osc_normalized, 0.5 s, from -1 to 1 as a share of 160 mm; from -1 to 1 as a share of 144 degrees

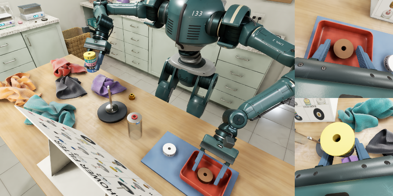R 514 -225 193, 67 20 -71, 27 -96 -2, 49. L 565 387 31, 71 0 -70, 0 -100 0, 66. Base. Camera 918 413 610, -60 -47 -65, -62 78 1

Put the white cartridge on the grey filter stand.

[0.000, 0.000, 0.000, 0.000, 0.000, 0.000, 0.29, -0.149, -0.009, 0.148, 0.000, 0.000, 0.000, -0.21, 0.000, 0.000, 0.000]
